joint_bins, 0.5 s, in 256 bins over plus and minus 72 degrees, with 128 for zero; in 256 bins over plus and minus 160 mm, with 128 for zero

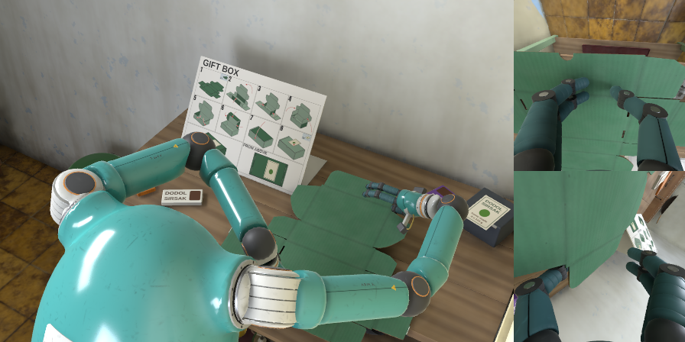R joints 71 53 -27 54 119 -71 -112, 672 -232 850, 26 84 -48, -43 54 72, 80, tips 0 -49 146, 12 48 146, -12 48 147. L joints 110 13 -88 112 63 -86 35, 313 -126 772, 26 -7 -96, 2 100 -7, 30, tips 0 24 145, 12 -23 147, -12 -23 147. Torso joints 395. Base. Camera -581 -607 2032, 65 39 -65, 52 -86 0

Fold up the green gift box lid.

129 128 128 128 128 127 129 162 128 128 128 128 128 128 128 128 128 136 132 109 141 83 123 142 61 128 128 128 128 128 128 128 128 128 128 128 128 128
